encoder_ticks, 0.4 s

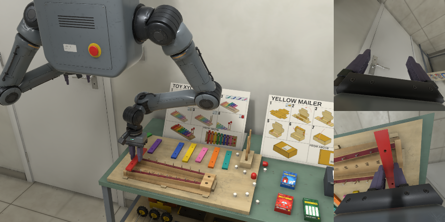R joints 25 26 -96 108 -66 -65 159, 107 -70 91, 0 0 -100, 0 100 0, 25. L joints -26 30 -6 138 32 -90 26, 348 365 313, 39 27 -88, -57 82 0, 94. Torso joints 655. Base. Camera -972 -651 944, 83 33 -46, 36 -93 -3
2330,2349,957,3279,1300,1303,3861,25,1751,2390,1984,3616,2413,1024,2338,94,655,0,0,2048

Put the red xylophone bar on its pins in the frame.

2310,2354,976,3270,1323,1296,3818,0,1751,2390,1984,3616,2413,1024,2338,94,655,0,0,2048
